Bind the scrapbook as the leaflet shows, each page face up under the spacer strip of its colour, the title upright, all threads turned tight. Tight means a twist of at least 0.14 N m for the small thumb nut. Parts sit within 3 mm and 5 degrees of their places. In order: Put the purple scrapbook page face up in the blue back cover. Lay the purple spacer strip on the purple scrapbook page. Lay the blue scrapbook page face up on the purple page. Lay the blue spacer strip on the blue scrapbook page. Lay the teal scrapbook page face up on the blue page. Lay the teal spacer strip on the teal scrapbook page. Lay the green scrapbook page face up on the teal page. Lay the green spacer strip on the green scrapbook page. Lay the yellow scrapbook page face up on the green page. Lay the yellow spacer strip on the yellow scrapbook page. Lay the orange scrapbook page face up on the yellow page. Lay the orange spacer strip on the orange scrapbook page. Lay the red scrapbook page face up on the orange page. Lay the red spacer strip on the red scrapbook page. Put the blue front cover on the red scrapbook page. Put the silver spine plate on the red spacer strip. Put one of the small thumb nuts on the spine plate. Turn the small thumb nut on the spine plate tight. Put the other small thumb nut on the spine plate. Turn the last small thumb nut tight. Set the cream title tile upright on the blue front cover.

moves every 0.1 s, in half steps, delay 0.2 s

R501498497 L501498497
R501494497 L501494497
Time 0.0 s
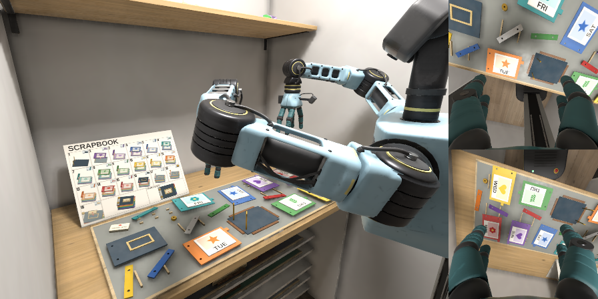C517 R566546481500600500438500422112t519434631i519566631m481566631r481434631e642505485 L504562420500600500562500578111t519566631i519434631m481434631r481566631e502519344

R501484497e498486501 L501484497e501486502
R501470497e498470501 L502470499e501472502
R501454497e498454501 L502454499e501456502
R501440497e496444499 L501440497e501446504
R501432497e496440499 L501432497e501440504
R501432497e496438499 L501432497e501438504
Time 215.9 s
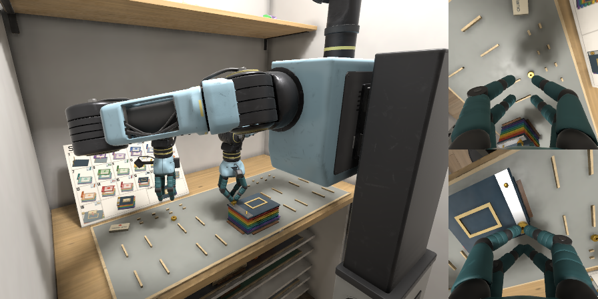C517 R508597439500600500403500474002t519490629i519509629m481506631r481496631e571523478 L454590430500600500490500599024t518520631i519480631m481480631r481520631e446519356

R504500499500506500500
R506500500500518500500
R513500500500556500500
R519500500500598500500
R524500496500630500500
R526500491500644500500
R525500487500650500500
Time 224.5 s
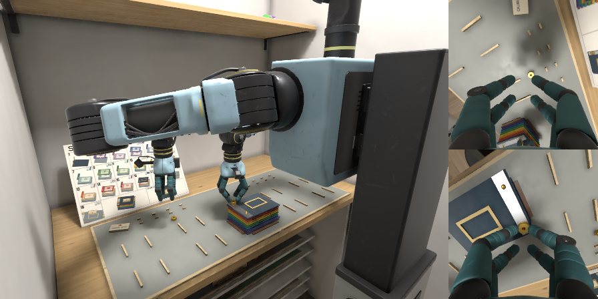C517 R509598439500600500401500485012t519486630i519514630m481513630r481487630e571521478 L454590430500600500490500599024t518520631i519480631m481480631r481520631e446519356

R526504491500648500500m500497499
R525504487500652500500r500502499
R521504482502654499500
R518504479502656499500
R513504476500656500500
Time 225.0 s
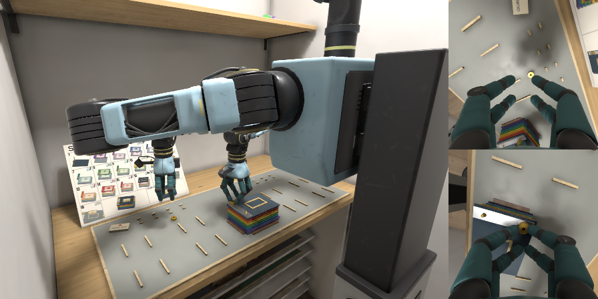C517 R513598438499600499427500569012t519486630i519514630m481509629r481492629e575525479 L454590431500600500490500599024t518520631i519480631m481480631r481520631e446519356

R508504474500656500500
R503504473499656498500
R497504473499656498500t500503499
R491504475500654500500e493544475
R488506479500654500500
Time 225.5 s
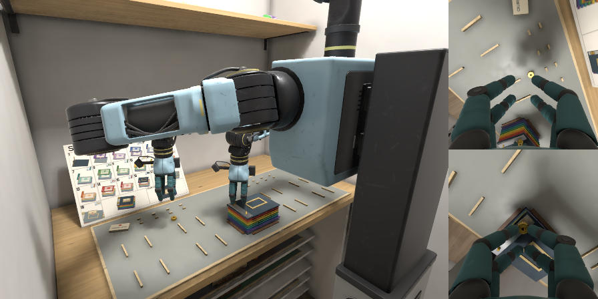C517 R514598433500600500526500597012t519486630i519514630m481509629r481492628e575531478 L454590430500600500490500599024t518520631i519480631m481480631r481520631e446519356

R483504483500656500500
R481504488500656500500
R478504491500656500500
R478504497500656500500
R477504502498656501500
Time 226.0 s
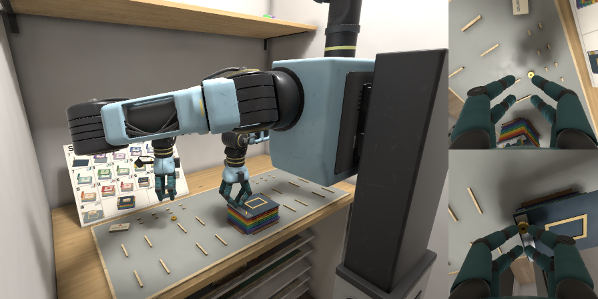C517 R510598430500600501597500524012t519486630i519514630m481509629r481492628e574539473 L454590430500600500490500599024t518520631i519480631m481480631r481520631e446519356

R481504507499654503500
R483504512501654502500e505540471
R485504518501656502500
R490506520500656500500
R495506523500656500500
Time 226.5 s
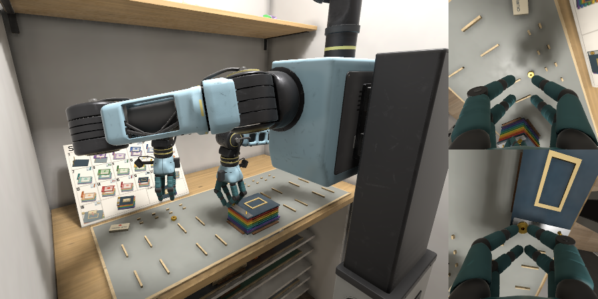C517 R506598431500600500568500427012t519486630i519514630m481509629r481492628e573545468 L454590430500600500490500599024t518520631i519480631m481480631r481520631e446519356

R500504523501656502500e514526485
R504504524501656502500e516522492
R510504522501648502500e518522491
R510504516501608502500
R507504508500562500500
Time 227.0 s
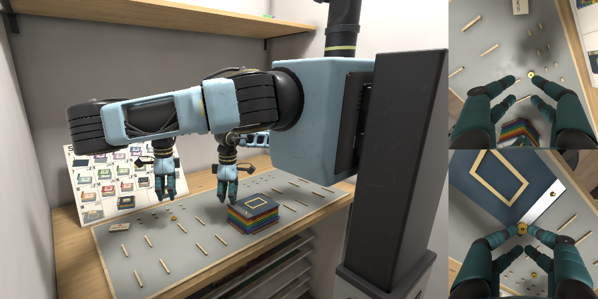C517 R505598436501600500468500405012t519485630i519513630m481509629r481492628e575552463 L454590430500600500490500599024t518520631i519480631m481480631r481520631e446519356

hold
R503504501500510500500
hold
hold
hold
